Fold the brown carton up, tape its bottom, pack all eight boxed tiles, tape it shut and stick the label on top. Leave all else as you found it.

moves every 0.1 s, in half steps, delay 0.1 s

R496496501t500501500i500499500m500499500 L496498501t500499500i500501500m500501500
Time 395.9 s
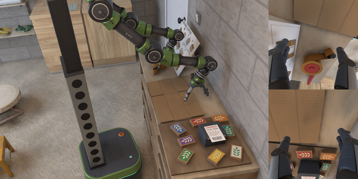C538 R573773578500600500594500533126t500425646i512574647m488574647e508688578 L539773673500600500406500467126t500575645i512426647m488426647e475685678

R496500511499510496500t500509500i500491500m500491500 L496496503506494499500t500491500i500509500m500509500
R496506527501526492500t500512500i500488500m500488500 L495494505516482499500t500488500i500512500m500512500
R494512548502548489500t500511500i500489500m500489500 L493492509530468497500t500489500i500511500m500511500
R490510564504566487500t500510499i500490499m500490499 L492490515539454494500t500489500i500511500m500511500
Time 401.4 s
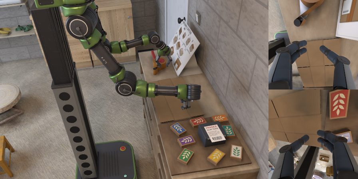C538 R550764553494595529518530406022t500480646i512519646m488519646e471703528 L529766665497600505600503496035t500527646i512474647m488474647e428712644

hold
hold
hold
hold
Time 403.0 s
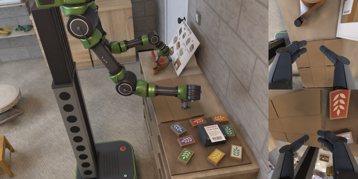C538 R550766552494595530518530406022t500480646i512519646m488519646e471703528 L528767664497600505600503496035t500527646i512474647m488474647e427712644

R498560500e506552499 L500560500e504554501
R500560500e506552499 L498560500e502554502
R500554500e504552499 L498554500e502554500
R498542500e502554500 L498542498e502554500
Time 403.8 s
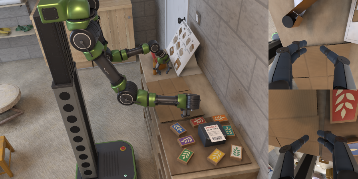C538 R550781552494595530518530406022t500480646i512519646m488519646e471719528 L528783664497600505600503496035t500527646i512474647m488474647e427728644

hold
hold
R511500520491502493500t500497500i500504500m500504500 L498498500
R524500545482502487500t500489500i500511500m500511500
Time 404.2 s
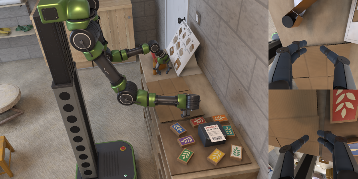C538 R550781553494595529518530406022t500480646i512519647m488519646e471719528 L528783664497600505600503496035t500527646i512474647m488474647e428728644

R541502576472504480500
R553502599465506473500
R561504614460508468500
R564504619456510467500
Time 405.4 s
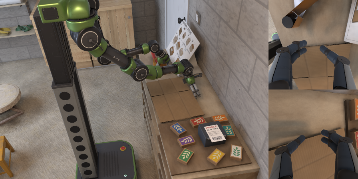C538 R578787599537587467504463407043t500469646i512530647m488530647e485705561 L528783664497600505600503496035t500527646i512474647m488474647e427728644

R480532501
R465516496
R455506495
R450504494
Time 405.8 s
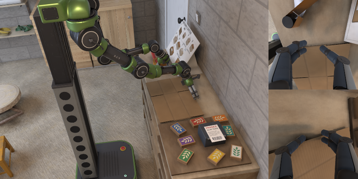C538 R576791601539586466503462408042t500470645i512530647m488530647e486704564 L528783664497600505600503496035t500527646i512474647m488474647e427728644

R454498493
R464488492t500497501
R477470482
R487452468500500502500t500498500
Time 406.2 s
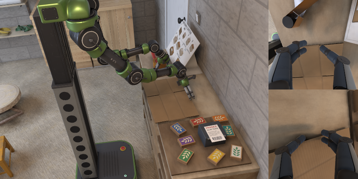C538 R569790600538586466503462408043t500469646i512530647m488530647e477711561 L528783664497600505600503496035t500527646i512474647m488474647e427728644

R478450441508498509500
R462460415517496515500t500501500 L498498498
R442478394529494526500t500501500
R428492384535492531500
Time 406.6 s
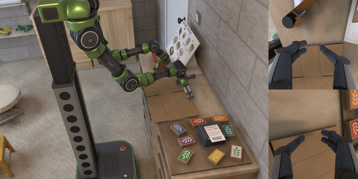C538 R565783590534590471506467406044t500468646i512530647m488530647e471717553 L528783664497600505600503496035t500527646i512474647m488474647e428728644

R422498383538492534500
R422502383540492536500
R422502385541492538500
R425504389540492536500
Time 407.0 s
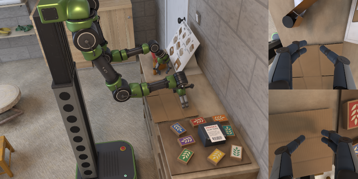C538 R552783571516598494515491401044t500469646i512530647m488530647e461723540 L528783664497600505600503496035t500527646i512474647m488474647e428728644

R436502405533494531500
R449504425526494524500
R468502455517496515500
hold
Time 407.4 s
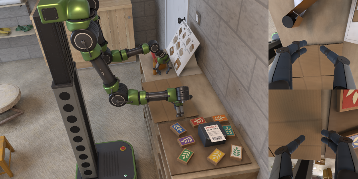C538 R541784556500599513518513403044t500469646i512530647m488530647e458724533 L528783664497600505600503496035t500527646i512474647m488474647e428728644

hold
hold
R498498500
hold
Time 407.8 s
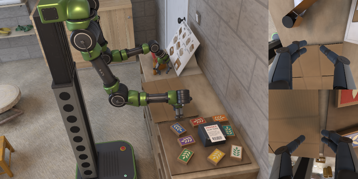C538 R540784555497599516519516403044t500469646i512530647m488530647e458724532 L528783664497600505600503496035t500527646i512474647m488474647e428728644

hold
hold
R500498498
hold
hold
R498500498
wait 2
R514506502498502500500 L487496504
R531516505 L477494508500498500500
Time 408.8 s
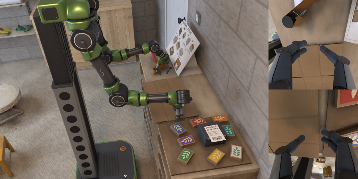C538 R540784554497599515519516403044t500469646i512530647m488530647e459724532 L528783664497600505600503496035t500527646i512474647m488474647e428728644

R541522505500504500500 L467494511
R537526506 L466494514
R525528502 L464494514
R512528502 L464492514
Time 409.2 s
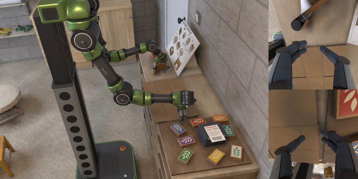C538 R547788555497599515517516403044t500469646i512530647m488530647e465722532 L524782666497600505600503497035t500527646i512474647m488474647e424728644

R502520500 L464492514
R498510502500498498500 L464492514
R495504509500490498500 L466492514500498500500
R495502517500482498500m500502501 L467494511
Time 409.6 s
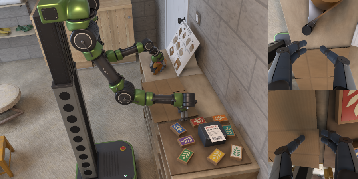C538 R548791556498599515517515403043t500469646i512529646m488528646e467721532 L518780668497600505600503497035t500527646i512474647m488474647e419728642

R496500525500482498500 L477496508
R495500531500488498500m500501500
R491500534
R491498534
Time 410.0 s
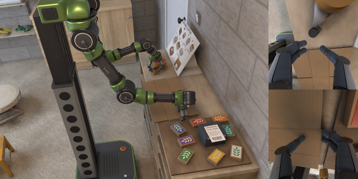C538 R547791560497599515526515405044t500469646i512530647m488530647e469720533 L514780670497600505600503498035t500527646i512474647m488474647e416728641

R494498523
R496496511502500500500t500505500m500496500
R496486501502504500500t500509500m500492500
R492472491504506501500t500506498i500495499m500496499
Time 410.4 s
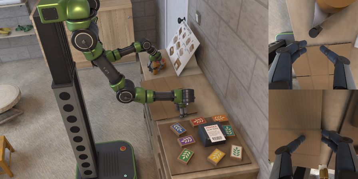C538 R547791564497599515526515405041t500471646i512530647m488529647e468720534 L514780670497600505600503498035t500527646i512474647m488474647e416728641

R481462483511508504500t500509497i500491498m500493498
R468460477517508505500t500509497i500488498m500492498
R462464476521508507500t500509498
R464470480519506507500t500500502i500498501m500498501
